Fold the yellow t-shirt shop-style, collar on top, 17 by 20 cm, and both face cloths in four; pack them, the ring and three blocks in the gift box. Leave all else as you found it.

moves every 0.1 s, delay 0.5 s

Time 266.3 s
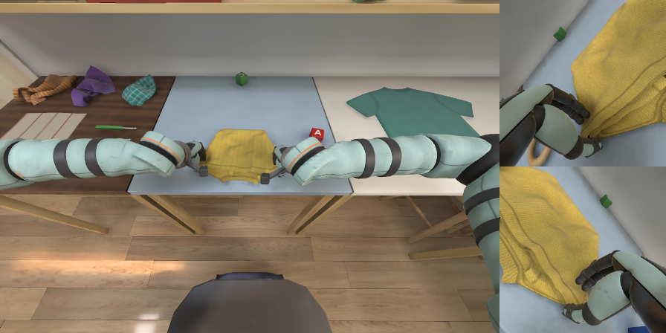C557 R521608314500600501490499599030t513518604i518561605m503560605e598556285 L462609318501600500493500400030t512482604i517440606m504439605e389552274 E500540

Ri500495500m500495500 Lt500496500i500504500m500505500
Rt500504500i500494500m500494500 Lt500496500i500504500m500505500
Rt500504500i500494500m500495500 Li500505500m500505500
Ri500494500m500494500 Lt500496500m500505500
Rt500504500i500494500m500494500 Lt500496500i500505500m500505500
Rt500504500i500494500m500494500 Lt500496500i500506500m500505500
Rt500505500i500494500m500494500 Lt500496500i500506500m500505500
Rt500505500i500493499m500493499 Lt500496500i500507500m500505500
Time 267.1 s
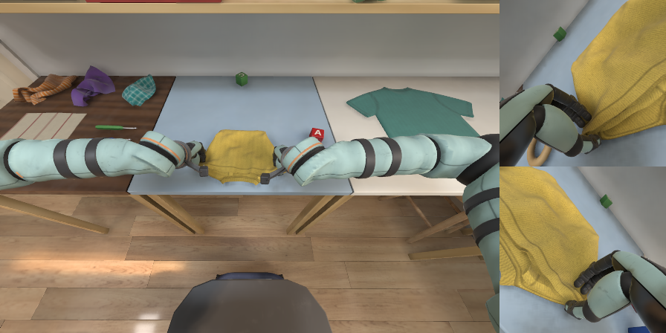C557 R521608314500600501490499599017t513524604i518553606m503553606e598556285 L462609318501600500493500400018t513477604i518446605m504447605e389552274 E500540

Rt500506500i500493499m500493499 Lt500496500i500507499m500505500
Rt500507499i500493498m500493499 Lt500496500i500508498m500506499
Rt500503499i500493498m500493499 Lt500495500i500507498m500506500
Rt501512497m500495498 Lt500494500m500506500
Rt502520494i498490496m501494496 Lt500494499i499503499m500502499
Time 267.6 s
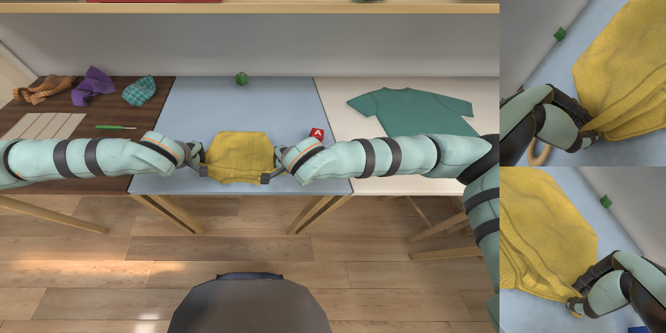C557 R521608314500600501490499599007t513527605i518546606m503546606e598556285 L462609318501600500493500400006t513472604i518453606m504454606e389552274 E500540

Rt503527490i498486494m501492495 Lt501485495i498509496m500506496
Lt502477492i497515494m501509495
Lt502475490i498516493m501510495
hold
hold
